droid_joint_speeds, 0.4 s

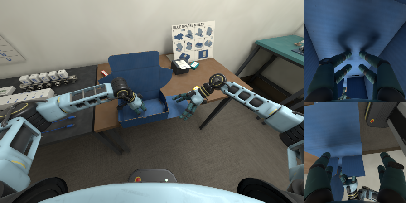R joints 56 57 -65 95 -67 73 21, 453 -155 874, -15 67 -73, -99 -14 7, 112, tips 19 -65 132, 19 66 131, -19 65 131, -19 -66 131. L joints 67 42 -80 109 -112 69 91, 474 65 846, 21 -30 -93, 90 42 7, 16, tips 19 16 131, 19 -16 131, -19 -17 131, -19 17 131. Torso joints 652. Base. Head 0 52. Camera 127 -1 1346, 62 0 -79, 0 -100 0

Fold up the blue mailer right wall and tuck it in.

[-0.70, 0.67, 0.18, 0.54, 0.78, -0.72, -0.53, 0.00, 0.000, 0.000, 0.000, 0.000, 0.000, 0.000, 0.000, 0.000, 0.000, 0.000, 0.000, 0.000, 0.00, 0.00, 0.00, 0.00, 0.00, 0.00, 0.00, 0.66, 0.000, 0.000, 0.000, 0.000, 0.000, 0.000, 0.000, 0.000, 0.000, 0.000, 0.000, 0.000, 0.000, 0.000, 0.000, 0.000, 0.00, 0.00]
